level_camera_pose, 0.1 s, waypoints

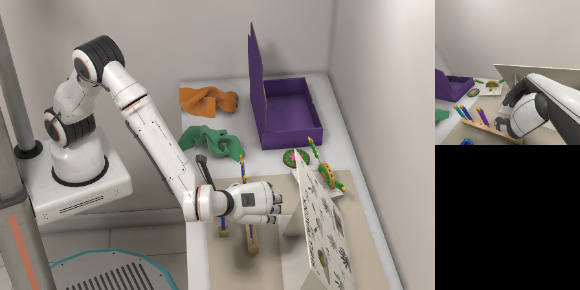R 50 1255 1272, -1 76 65, 100 -5 8, 40, tips 30 37 177, 30 94 178, 6 102 178, -17 103 172, -39 106 155. Base. Camera 1440, -2 64 77, 100 3 0
R512814568499576565600495508040t500500500i500500500m500500500r500500500l500500500 B500500500

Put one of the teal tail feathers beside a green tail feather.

R512815568499577564600495507040m500500501
